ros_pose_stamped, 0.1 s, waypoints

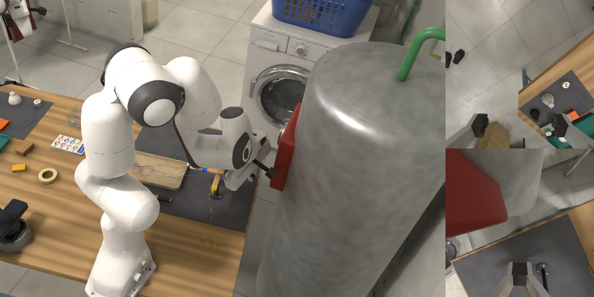R 403 -644 145, 8 -31 -95, -92 34 -19, 0. L 722 419 227, 6 -2 -100, -62 -79 -2, 80. Camera -525 -775 1218, 68 17 -72, 32 -95 7
right_pose: {position: {x: 0.4026, y: -0.6442, z: 0.1450}, orientation: {x: 0.555, y: -0.816, z: 0.152, w: 0.053}}
right_gripper: {position: 0.0000}
left_pose: {position: {x: 0.7218, y: 0.4194, z: 0.2269}, orientation: {x: 0.945, y: -0.326, z: 0.031, w: 0.001}}
left_gripper: {position: 0.0800}

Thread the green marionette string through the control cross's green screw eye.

right_pose: {position: {x: 0.4025, y: -0.6446, z: 0.1446}, orientation: {x: 0.555, y: -0.816, z: 0.153, w: 0.050}}
left_pose: {position: {x: 0.7219, y: 0.4197, z: 0.2269}, orientation: {x: 0.943, y: -0.333, z: 0.031, w: 0.001}}
